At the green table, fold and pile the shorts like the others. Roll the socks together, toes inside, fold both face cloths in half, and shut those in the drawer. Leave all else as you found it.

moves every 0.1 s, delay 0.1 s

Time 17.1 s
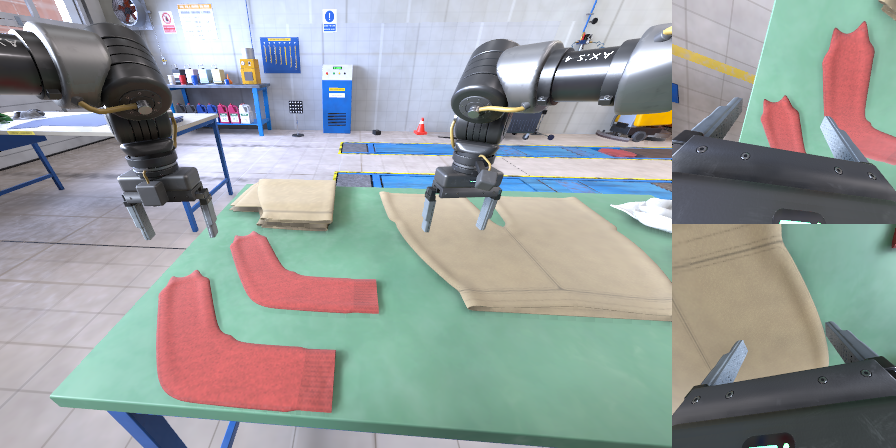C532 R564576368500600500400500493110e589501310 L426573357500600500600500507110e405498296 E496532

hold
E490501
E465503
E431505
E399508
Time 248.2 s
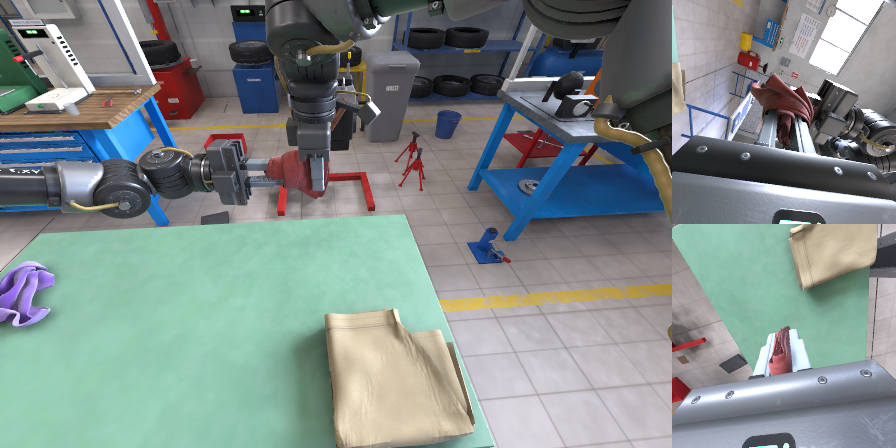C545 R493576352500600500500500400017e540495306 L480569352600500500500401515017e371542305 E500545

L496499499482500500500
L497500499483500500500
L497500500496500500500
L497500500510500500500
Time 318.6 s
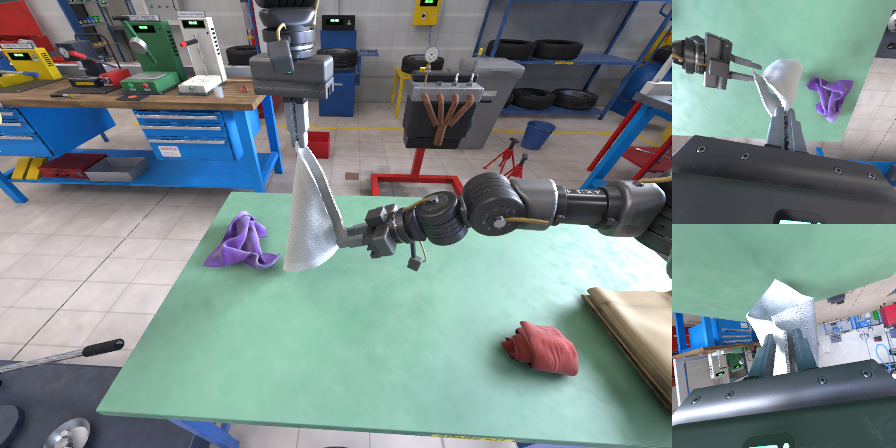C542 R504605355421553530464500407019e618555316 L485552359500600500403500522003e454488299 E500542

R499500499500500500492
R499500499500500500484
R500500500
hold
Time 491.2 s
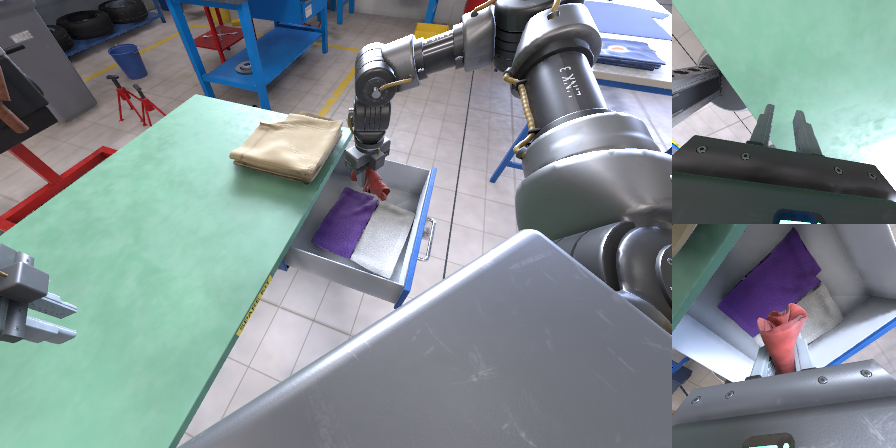C554 R524633385504600508574492567022e574536362 L407597276500600500450500587028e369501235 E470554

R531517526503485497500e519520499
R530516527504485497500e519519498
R531516527504484497500e519519497
R530517526504484497500e516517497
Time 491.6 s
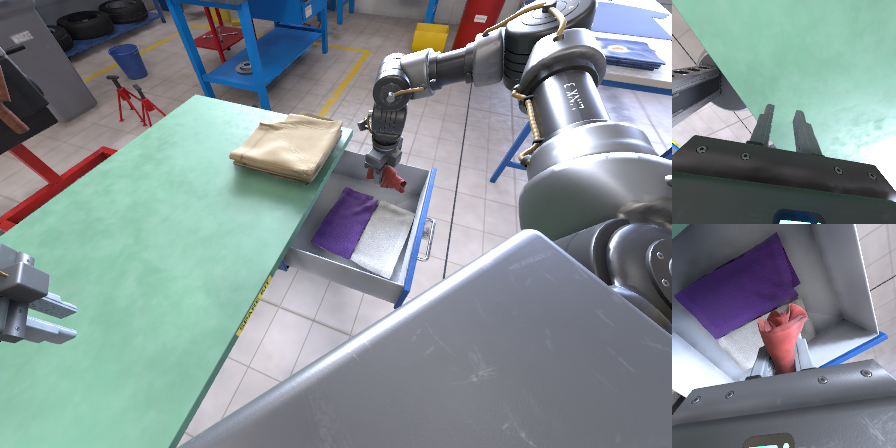C554 R537640396506599513558486580022e581543361 L407597276500600500450500587028e368501235 E470554

R524522522504488496500e508517499
R517527519505491496500e501521501
R513530518506493496500e501523501
R512530518506493496500e499522500
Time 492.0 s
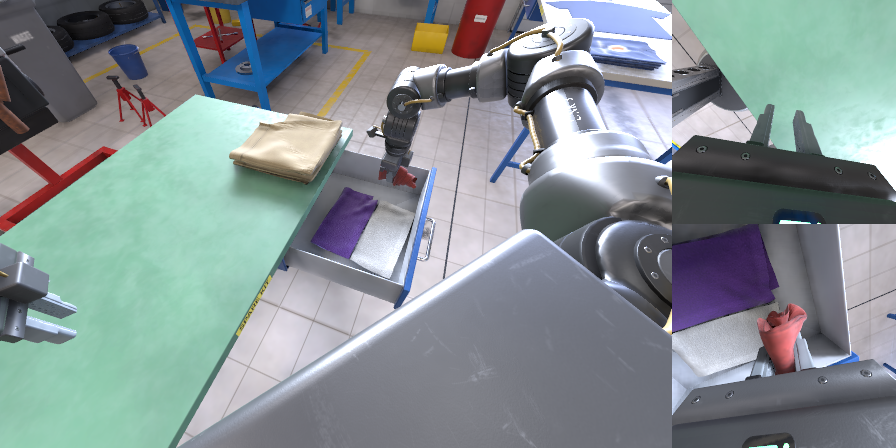C554 R546650405508598520543479588022e583552361 L407596276500600500450500587028e368501235 E470554

R513530517506494496500
R512530516506494497500
R508525512
R504520507
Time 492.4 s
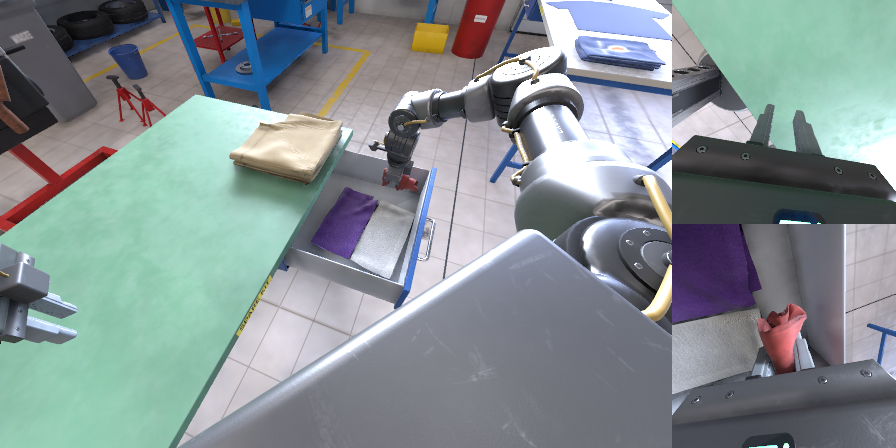C554 R552663412511595528535470589022e581560362 L407597276500600500450500587028e368501235 E470554

R501517505
R501517504
R501518505
R502517504e496516499
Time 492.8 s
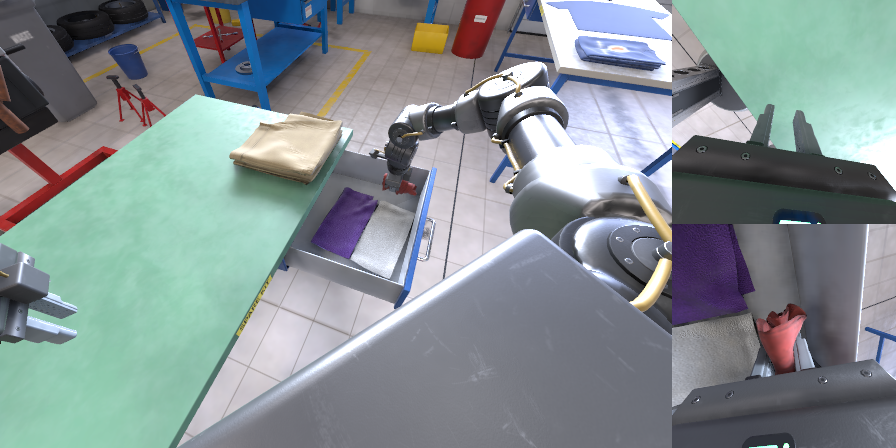C554 R552670414511595529534469589022e578565362 L407597276500600500450500587028e368501235 E470554

R501510503e500512498
hold
hold
hold
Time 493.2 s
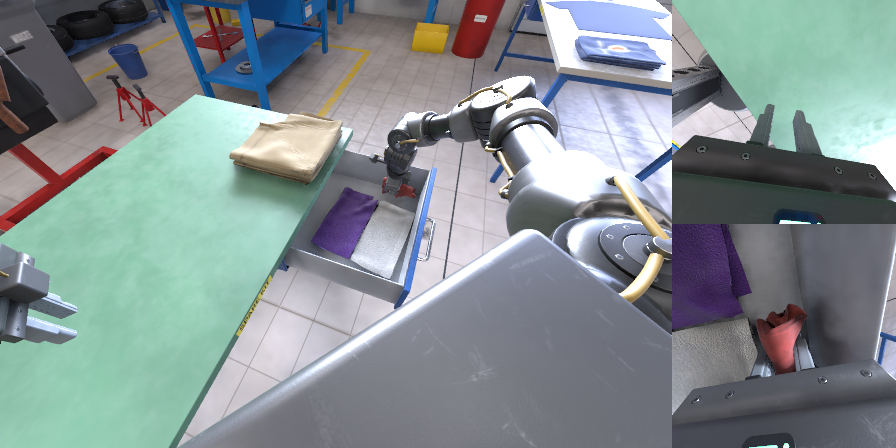C554 R553674415511595529534469589022e578568361 L407597276500600500450500587028e368501235 E470554

hold
R500500500
hold
hold
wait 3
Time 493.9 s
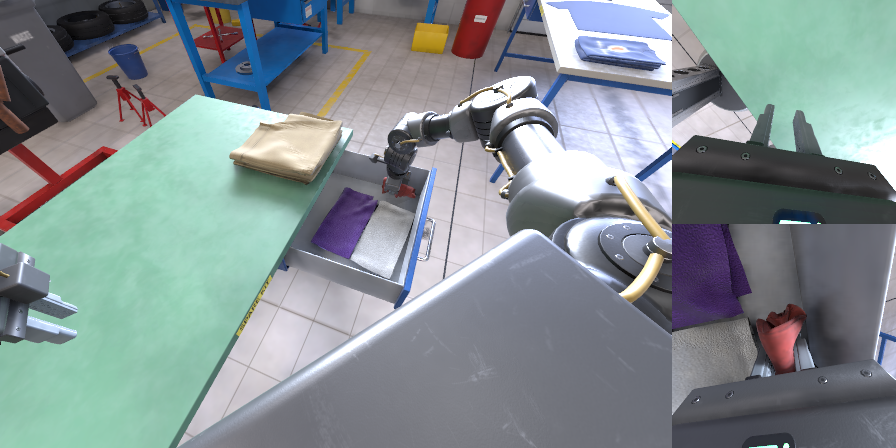C554 R553674415511595529534469589022e578568361 L407597276500600500450500587028e368501235 E470554

hold
R502504500
R504509500
R505512499500499499500
R504512499
R504511500
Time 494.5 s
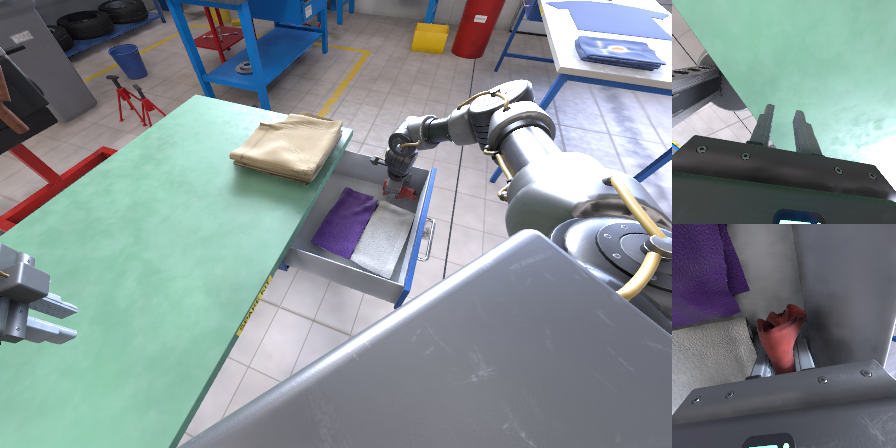C554 R554678415511595529534469589022e578571361 L407597276500600500450500587028e368501235 E470554

R505510500
R503507499
R501502500
hold
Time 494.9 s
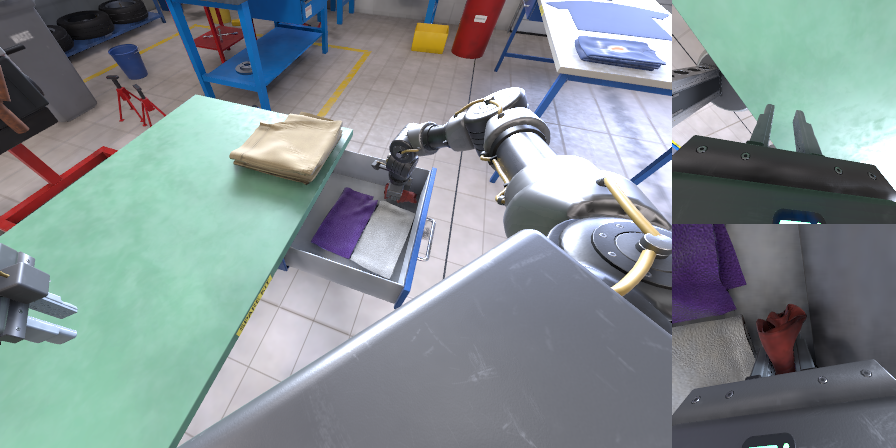C554 R556681415511595529534469589022e577573361 L407597276500600500450500587028e368501235 E470554

hold
R500499500500500500526
R500498500
hold
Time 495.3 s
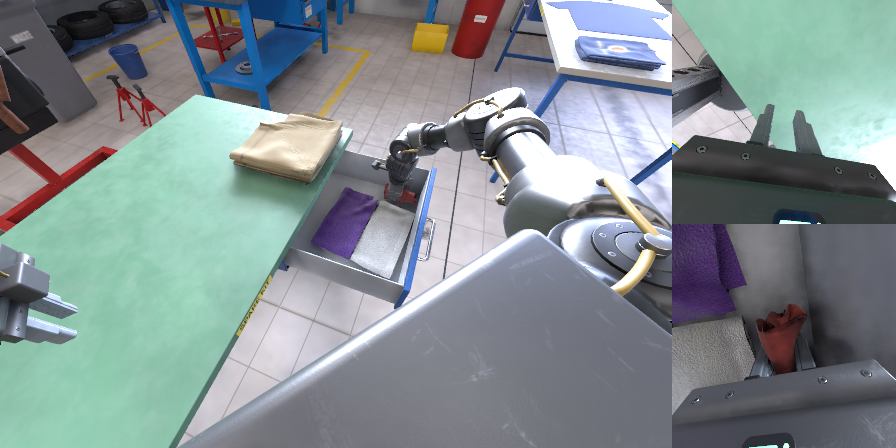C554 R556681415511595529534469589031e577573361 L407597276500600500450500587028e368501235 E470554

hold
R503500499
R505500498
R508500497
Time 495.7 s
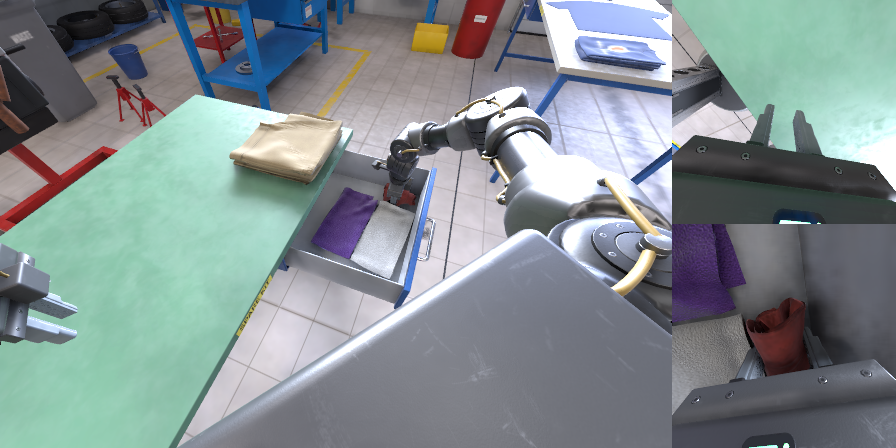C554 R557681415511595529534469589048e579573360 L407597276500600500450500587028e368501235 E470554

R508499497
R508499497
R507500497
R508500497
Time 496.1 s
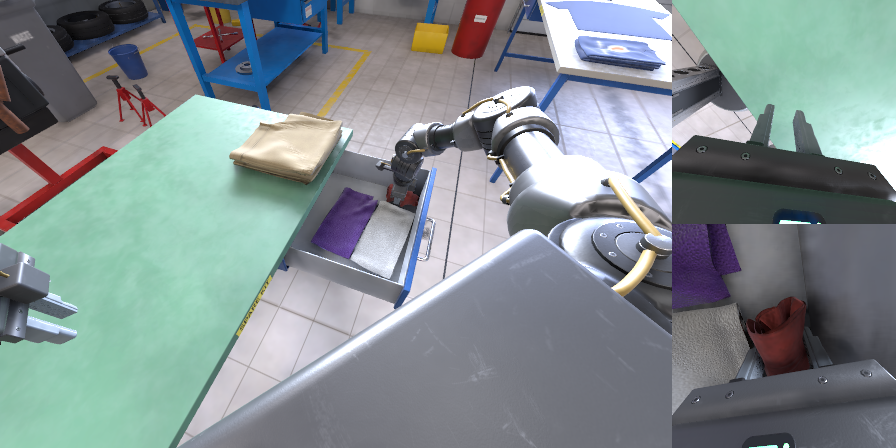C554 R560681414511595529534469589048e582572360 L407597276500600500450500587028e368501235 E470554

R508500497
R506500497
R505500497
hold
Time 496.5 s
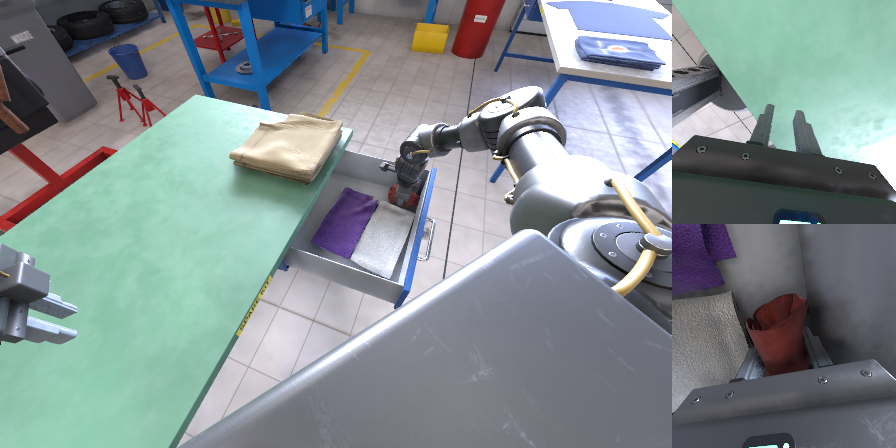C554 R562681413511595529534469589048e584572359 L407597276500600500450500587028e368501235 E470554

hold
hold
hold
hold
hold
hold
R501500500
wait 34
R499496499498500501520
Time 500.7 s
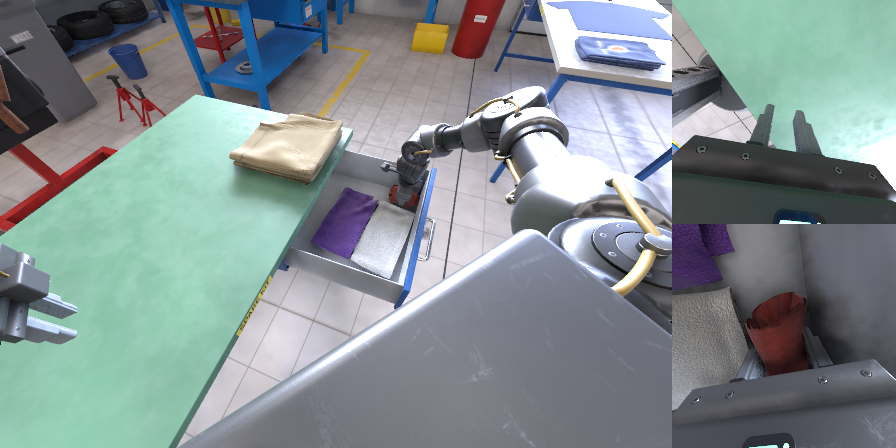C554 R563681412511595529534469589048e584572359 L407597276500600500450500587028e368501235 E470554

R498494497497500502529
R498493497496500502500
R498494496496500501530
R498494497496500501500
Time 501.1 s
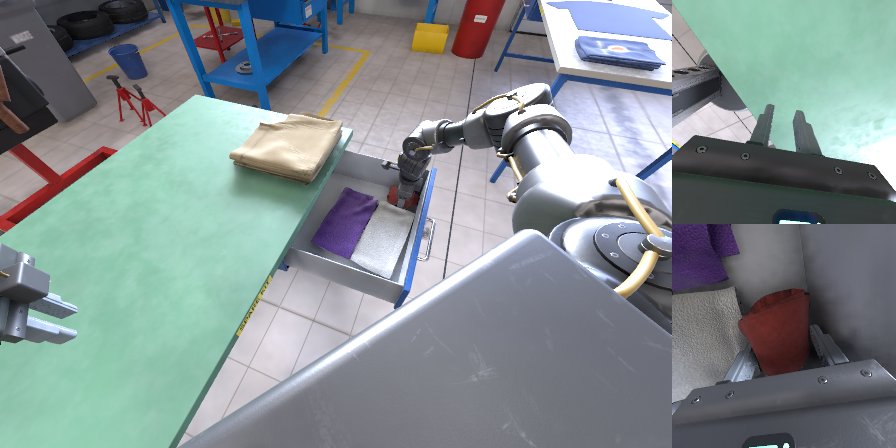C554 R562678411509597524534474590085e585570359 L407597276500600500450500587028e368501235 E470554

R498494497497500501500
R499489497497500502500
R499483497497500502500
R500480497496500501500
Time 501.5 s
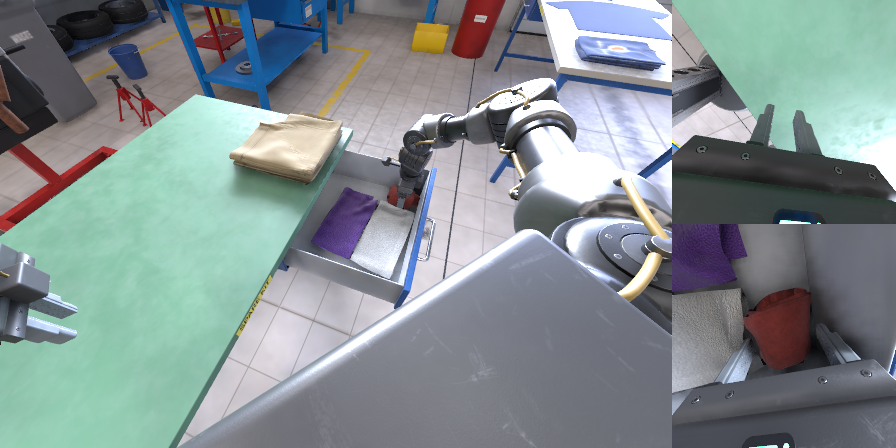C554 R562674410507598520535479591086e587567359 L407597276500600500450500587028e368501235 E470554

R499480497496500501500
R498478496497500501503
R497475495497500501500
R497473494
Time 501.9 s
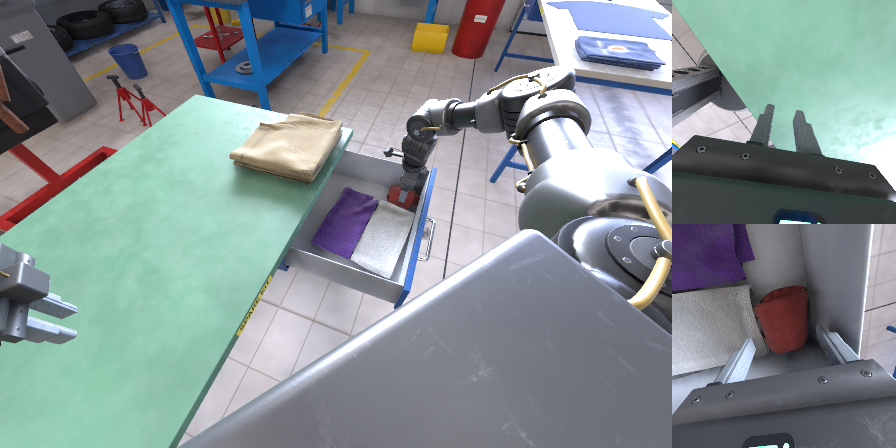C554 R561665409505599515535484592089e589561359 L407597276500600500450500587028e368501235 E470554

R498472493498501501490
R499470487497507503500
R500468481496514505481
R501468477496518506500
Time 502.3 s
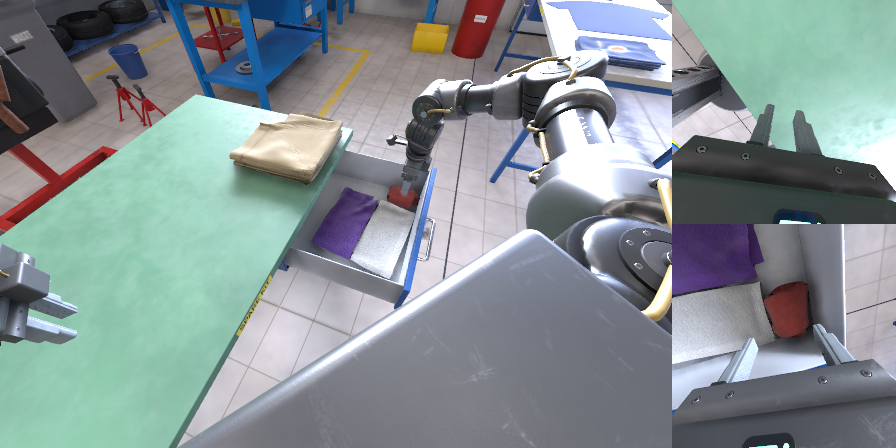C554 R561652403503599511544489589070e596555356 L407597276500600500450500587028e368501235 E470554

R501469478496517506500
R501480486497511503500
R500492495498504501500
R499500500
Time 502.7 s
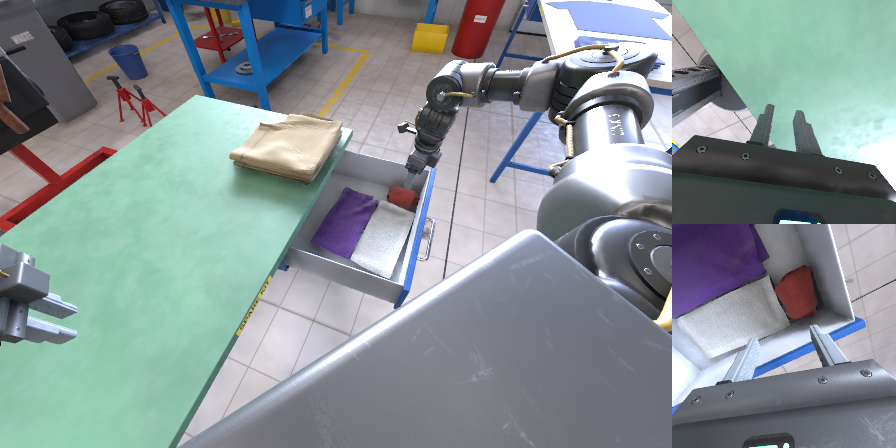C554 R561644398499600507559495581070e601552354 L407597276500600500450500587028e368501235 E470554

hold
hold
hold
R504500492500506503497
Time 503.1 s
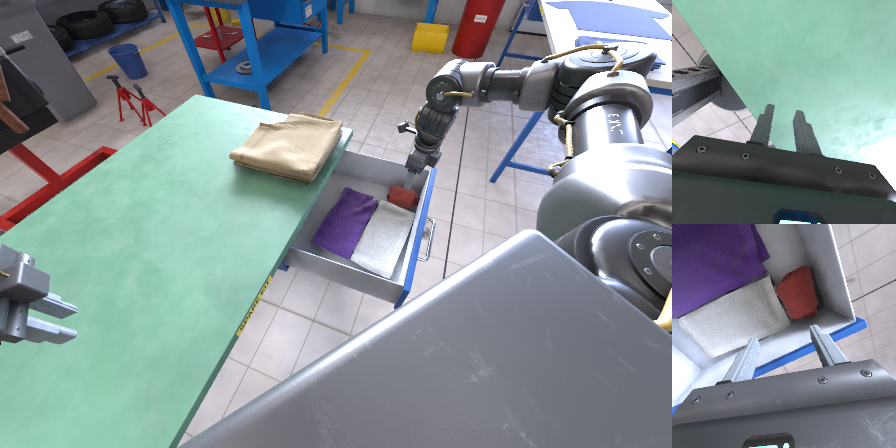C554 R561644398499600507559495581070e601552353 L407597276500600500450500587028e368501235 E470554

R508500486499513505494
R512500482498516506500
R512499482498516507496
R511500482499516507500
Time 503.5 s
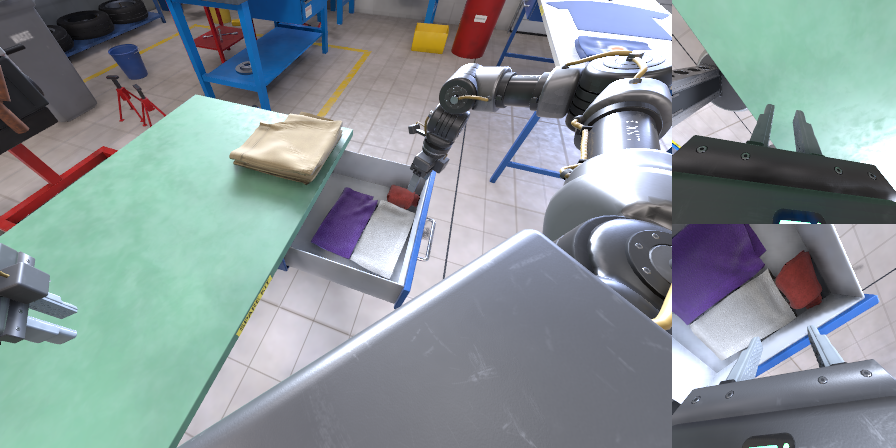C554 R565644391492600506574502568060e610553347 L407597276500600500450500587028e368501235 E470554

R511500482499516507497
R511500483498516507500
R511499483498516507497
R511499483498515506500
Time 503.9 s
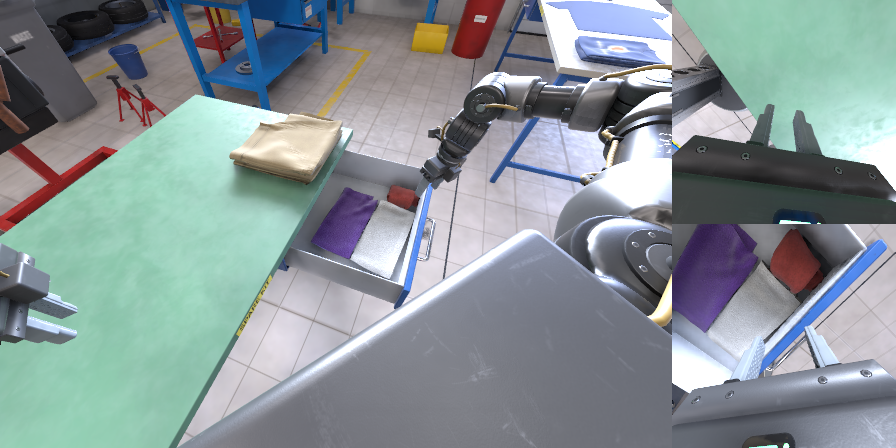C554 R569644384484598507587511549054e621554339 L407597276500600500450500587028e368501235 E470554

R511500483498515506496
R511500483498516506500
R511500483499516507500
R510504484499515509500
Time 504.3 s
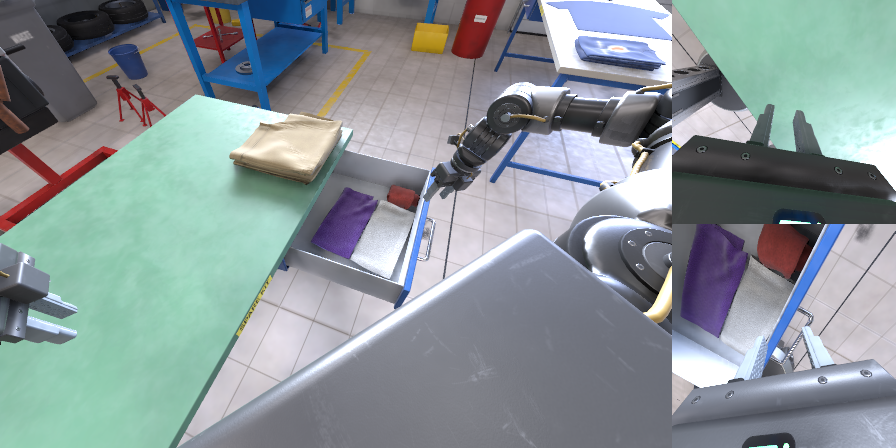C554 R574644377477597509594520528050e629555329 L407597276500600500450500587028e368501235 E470554

R509508484498513510495
R509511484497513511500
R508511485497513511497
R509511485498513511500e514503474
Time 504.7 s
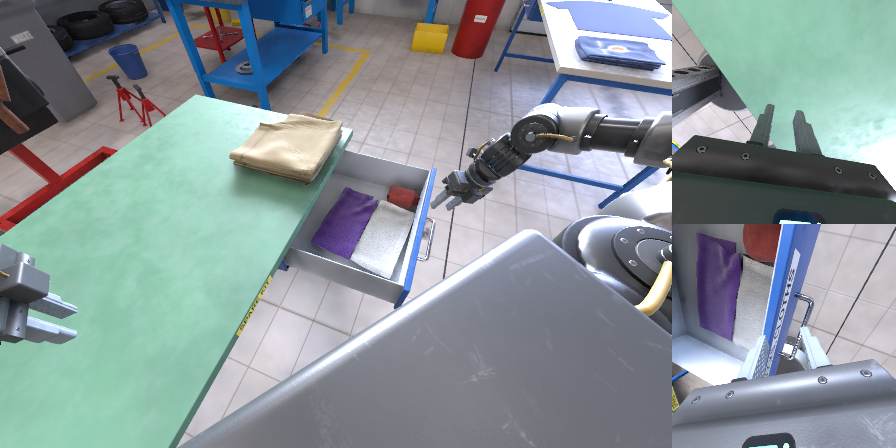C554 R577648371465593511593535508042e636556319 L407597276500600500450500587028e368501235 E470554

R509511484498513511497e514504473
R509510485498513512500e512503474
R509510485498513512497e511501477
R509511486498513511500e509501478
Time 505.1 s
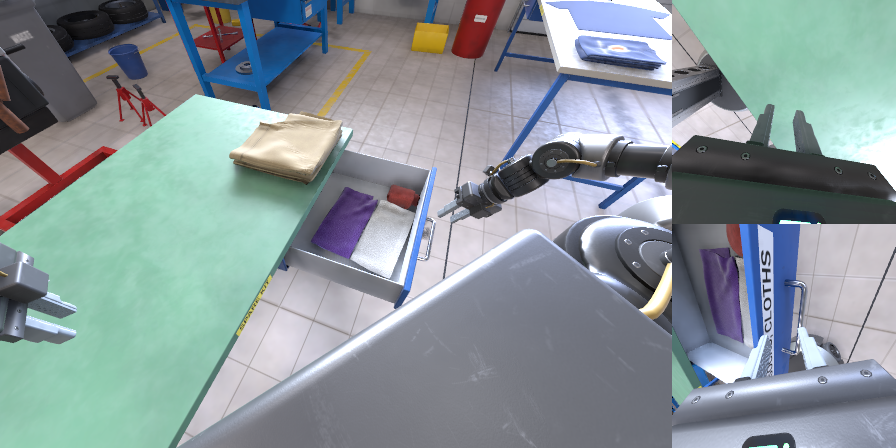C554 R581652365452586516586550490036e641557309 L407597276500600500450500587028e368501235 E470554

R508514485497513511500
R502520491499510512500e501501498
R497529495500507512500e492499519
R495535498501505512500e483504537
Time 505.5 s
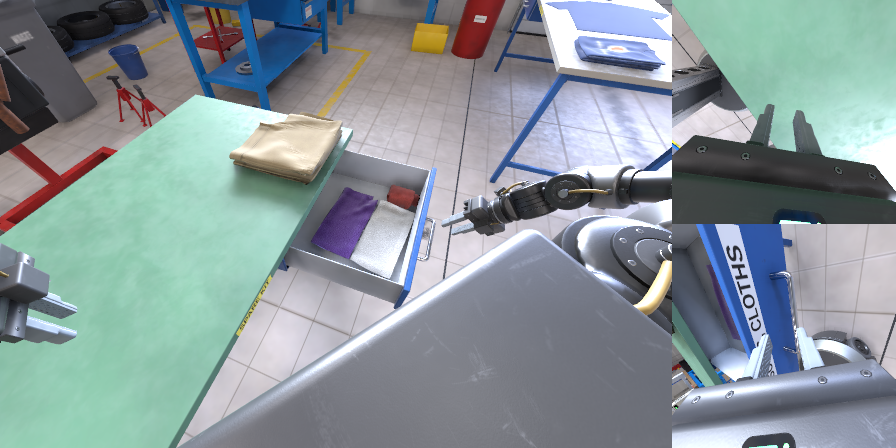C554 R583659361443579522576561478036e643557306 L407596276500600500450500587028e368501235 E470554

R495533499501504512500
R496521498501502508500
hold
hold
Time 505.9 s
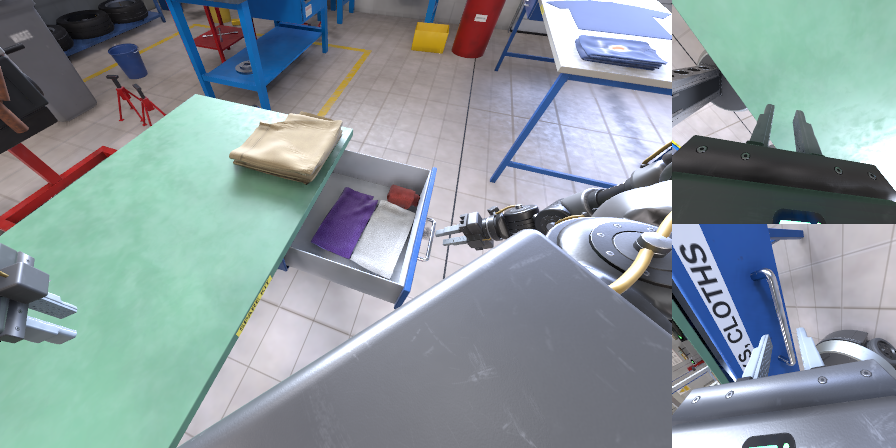C554 R581670359434571525566571475036e635560320 L407597276500600500450500587028e368501234 E470554

R500499500
R499501501
R494506503
R489511504
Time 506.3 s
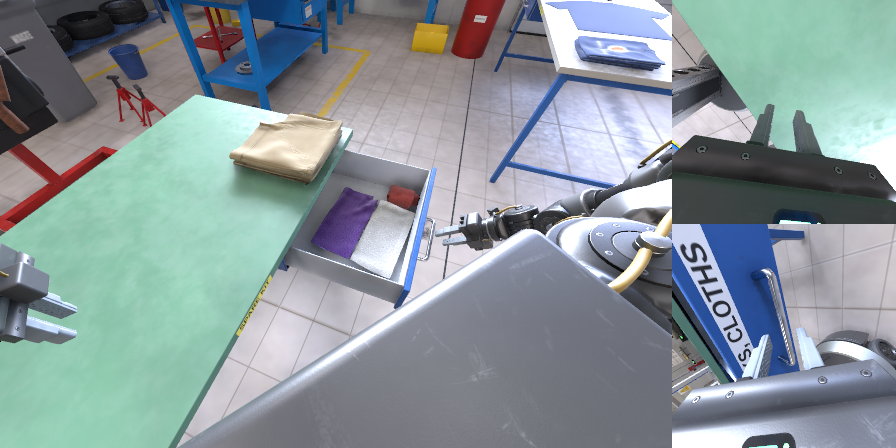C554 R580670360434571525566571475036e634561322 L407597276500600500450500587028e368501235 E470554

R487514505e487512515
R487514504e489513513
R487514504e489514512
R487513505e490514510
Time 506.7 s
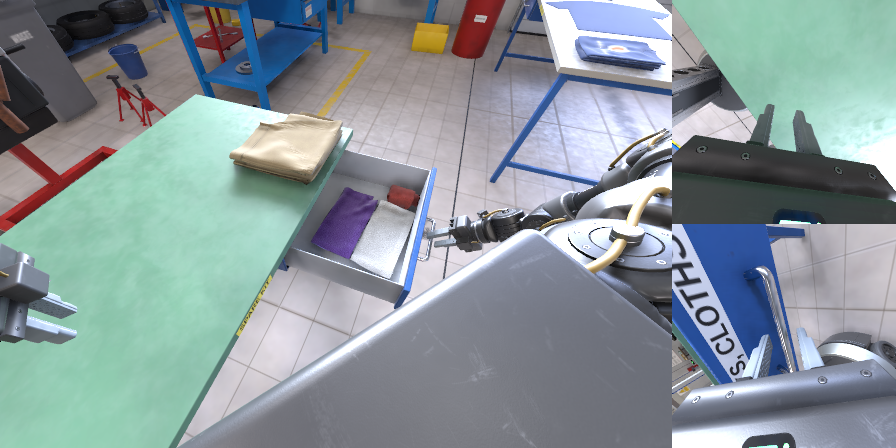C554 R575676362434571525566571475036e629566328 L407597276500600500450500587028e368501235 E470554

R492509503
hold
hold
R500499500500500500464
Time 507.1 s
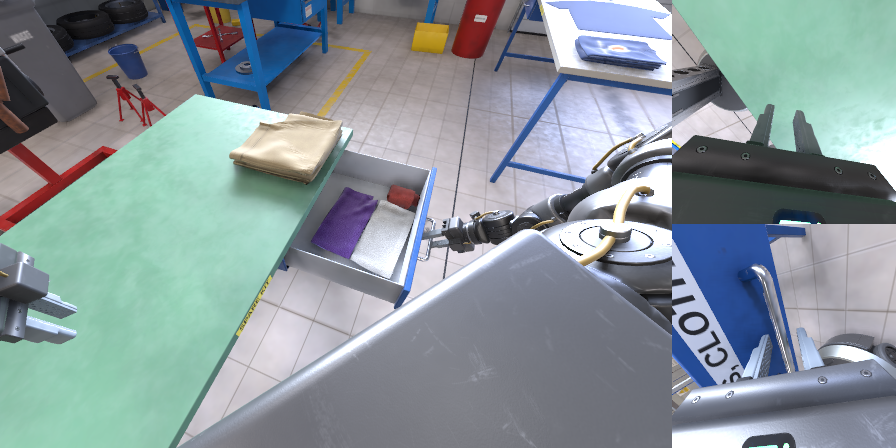C554 R573678363434571525566571475036e628568329 L407597276500600500450500587028e368501235 E470554

hold
hold
hold
hold
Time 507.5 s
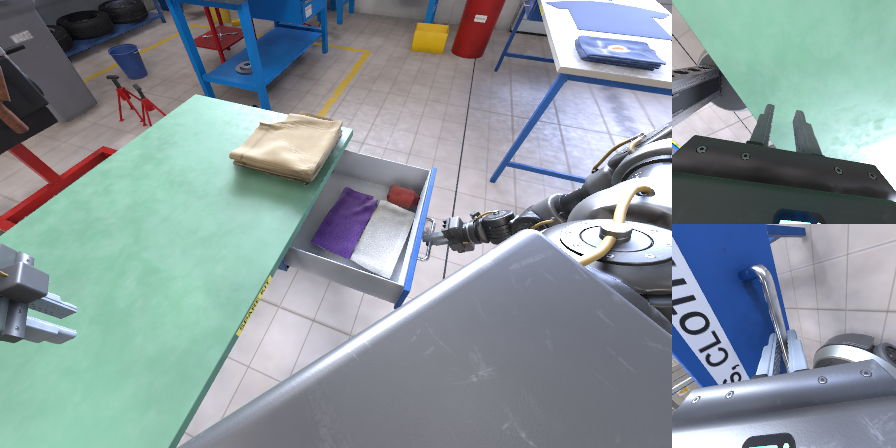C554 R573678363434571525566571475012e628568329 L407597276500600500450500587028e368501235 E470554

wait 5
R498500501
R495500502
R490500504e500503499
R484500506
R479500508
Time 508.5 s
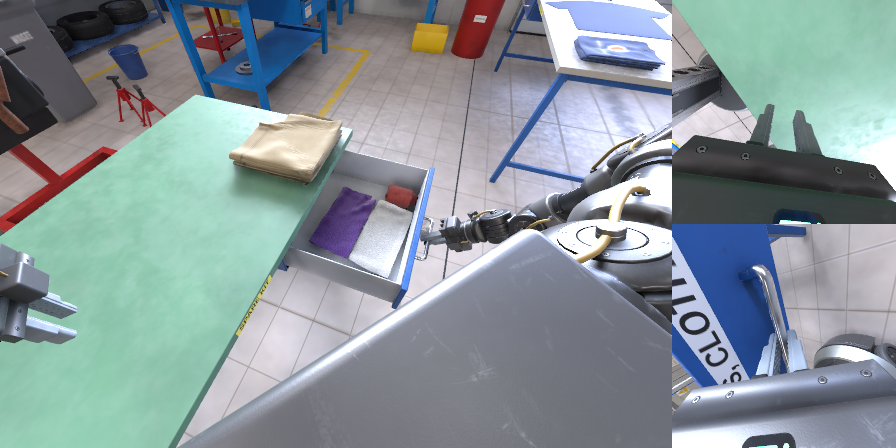C554 R570678364434571525566571475012e628569329 L407597276500600500450500587028e368501235 E470554

R474500510
R469500512
R467500513
R465500514
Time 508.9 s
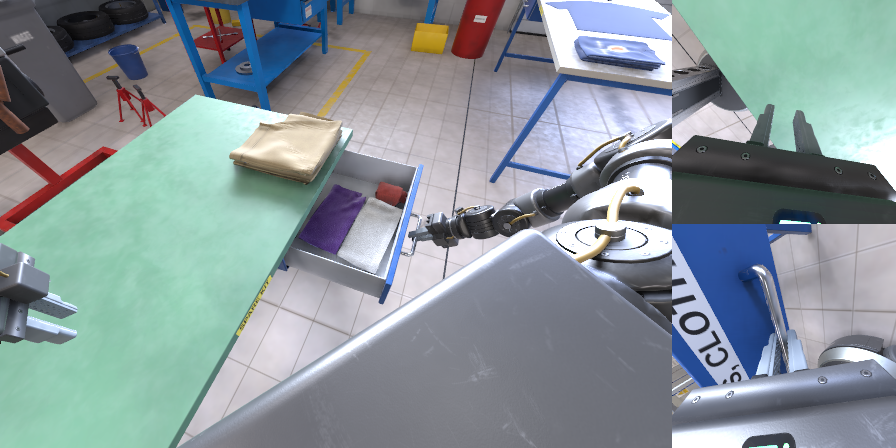C554 R559678368434571525567570475012e624571333 L407597276500600500450500587028e368501235 E470554

R462500515
R460500516
R459500516
R458500516
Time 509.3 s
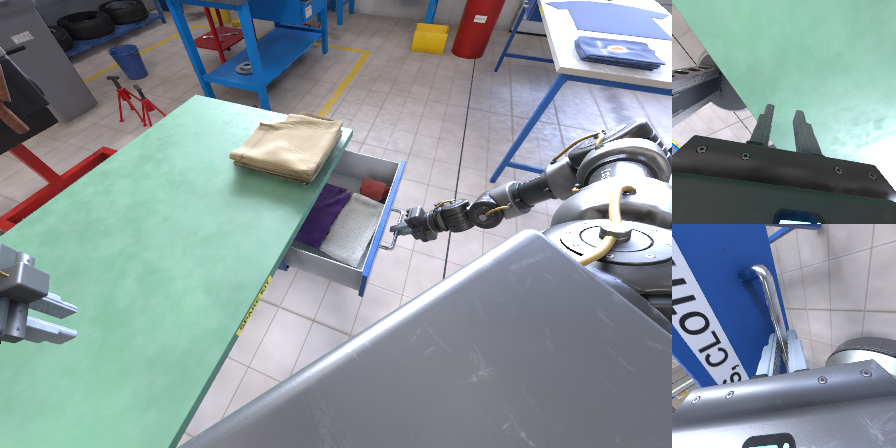C554 R544678374435571525567570475012e617575339 L407597276500600500450500587028e368501235 E470554

R458500517
R459500516
R459500516
R460500516
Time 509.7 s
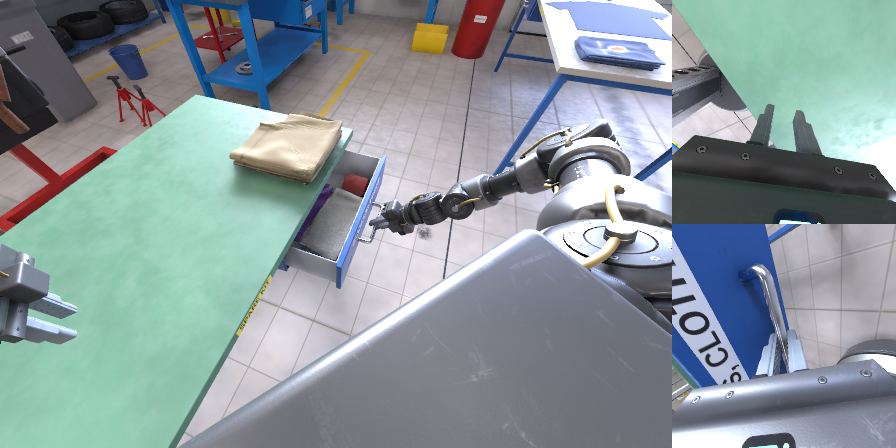C554 R529678380434571525567570475012e610578344 L407597276500600500450500587028e368501235 E470554

R462500515
R465500514
R467500513
R470500513
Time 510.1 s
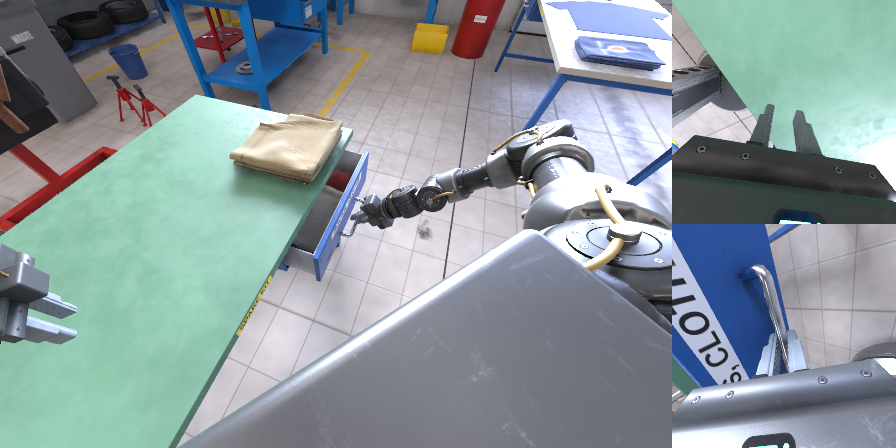C554 R512678386434571525567570475012e597582351 L407597276500600500450500587028e368501235 E470554

R473500511
R476500510
R477500510e479504508
R480500509
